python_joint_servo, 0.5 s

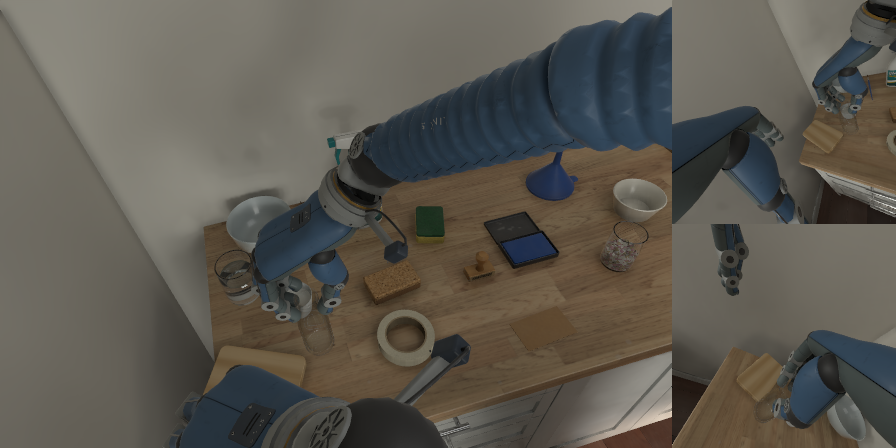R joints 135 -13 -14 88 -106 36 93, 794 -185 1108, -2 -1 -100, 84 55 -2, 29, tips 27 47 197, 37 100 199, 6 103 200, -22 97 194. L joints 141 16 48 111 91 50 -91, 657 46 1205, 0 0 -100, -100 0 0, 154, tips 26 17 196, 37 -167 198, 7 -168 200, -22 -169 194. Torso joints 352. Camera 472 138 1775, 41 -55 -73, -86 -51 -10
right.servo_j([2.354, -0.227, -0.241, 1.543, -1.851, 0.636, 1.621])
right.gripper.move(0.029)
right.move_thumb(0.027, 0.047, 0.197)
right.move_index(0.037, 0.100, 0.199)
right.move_middle(0.006, 0.103, 0.200)
right.move_ring(-0.022, 0.097, 0.194)
left.servo_j([2.469, 0.282, 0.840, 1.930, 1.582, 0.878, -1.587])
left.gripper.move(0.154)
left.move_thumb(0.026, 0.017, 0.196)
left.move_index(0.037, -0.167, 0.198)
left.move_middle(0.007, -0.168, 0.200)
left.move_ring(-0.022, -0.169, 0.194)
torso.move(0.352)

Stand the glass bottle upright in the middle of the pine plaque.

right.servo_j([2.139, -0.257, -0.229, 1.125, -2.013, 0.740, 1.800])
right.gripper.move(0.014)
right.move_thumb(0.027, 0.069, 0.191)
right.move_index(0.036, 0.089, 0.195)
right.move_middle(0.007, 0.093, 0.196)
left.servo_j([2.471, 0.284, 0.842, 1.930, 1.585, 0.879, -1.590])
